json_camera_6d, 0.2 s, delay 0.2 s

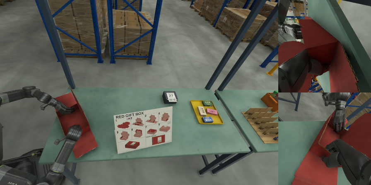R -467 320 1006, -7 68 73, -55 -63 55, 0, tips 16 43 122, 22 55 124, 2 55 125, -13 51 121, -27 53 109. L -573 154 1166, 50 14 85, -54 -72 43, 0, tips 15 -41 123, 21 -53 126, 3 -51 123, -12 -48 119, -27 -50 108. Base. Camera 1014, 9 -70 -71
{"right": {"position": [-0.467, 0.320, 1.006], "rotation": [-0.833, 0.364, -0.416, -0.549, -0.633, 0.546], "gripper": 0.000, "thumb": [0.016, 0.043, 0.122], "index": [0.022, 0.055, 0.124], "middle": [0.002, 0.055, 0.125], "ring": [-0.013, 0.051, 0.121], "little": [-0.027, 0.053, 0.109]}, "left": {"position": [-0.573, 0.154, 1.166], "rotation": [-0.677, 0.676, 0.289, -0.537, -0.724, 0.433], "gripper": 0.000, "thumb": [0.015, -0.041, 0.123], "index": [0.021, -0.053, 0.126], "middle": [0.003, -0.051, 0.123], "ring": [-0.012, -0.048, 0.119], "little": [-0.027, -0.050, 0.108]}, "base": [0.000, 0.000, 0.000]}

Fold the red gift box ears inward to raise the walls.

{"right": {"position": [-0.467, 0.325, 1.009], "rotation": [-0.834, 0.365, -0.414, -0.548, -0.630, 0.550], "gripper": 0.000, "thumb": [0.015, 0.041, 0.122], "index": [0.022, 0.056, 0.124], "middle": [0.003, 0.057, 0.125], "ring": [-0.013, 0.053, 0.121], "little": [-0.027, 0.056, 0.109]}, "left": {"position": [-0.575, 0.162, 1.175], "rotation": [-0.693, 0.665, 0.277, -0.532, -0.731, 0.427], "gripper": 0.000, "thumb": [0.021, -0.078, 0.101], "index": [0.019, -0.027, 0.113], "middle": [0.004, -0.044, 0.120], "ring": [-0.011, -0.047, 0.119], "little": [-0.026, -0.050, 0.108]}, "base": [0.000, 0.000, 0.000]}
